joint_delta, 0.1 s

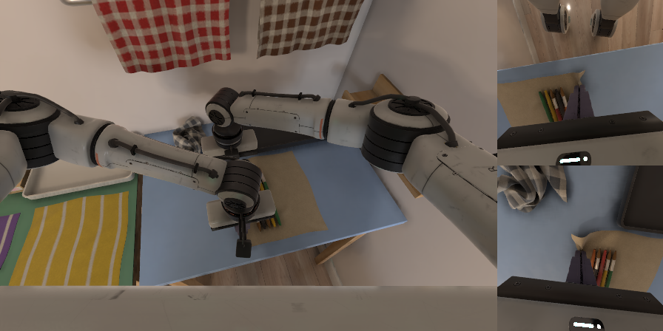R joints 73 -3 -97 60 80 -78 -128, 475 45 16, -4 -1 -100, 22 -98 0, 2. L joints 75 15 -108 110 66 -77 114, 321 17 18, 5 1 -100, -22 98 0, 2. Torso joints 377. Base. Head 0 56. Camera 141 0 574, 56 0 -83, 0 -100 0

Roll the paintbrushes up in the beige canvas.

R497476502482497499506503 L501526495524493501499498 B500500500
